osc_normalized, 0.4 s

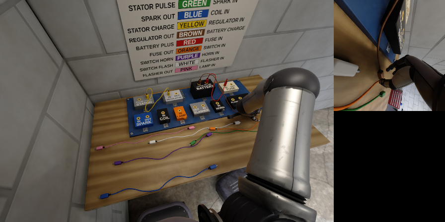R 425 -575 25, -39 -51 -77, 80 -60 0, 14, tips 13 21 105, 13 59 106, 5 36 62, -8 34 55. Base. Head -14 52. Camera 124 -21 613, 60 -15 -78, -25 -97 0

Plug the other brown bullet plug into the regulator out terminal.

[-0.001, 0.000, -0.036, 0.000, 0.000, 0.000, 0.64, 0.000, 0.000, 0.000, 0.000, 0.000, 0.000, 0.000, 0.000, 0.000, 0.000, 0.000, 0.000, 0.000, 0.000, 0.000, 0.000, 0.000]
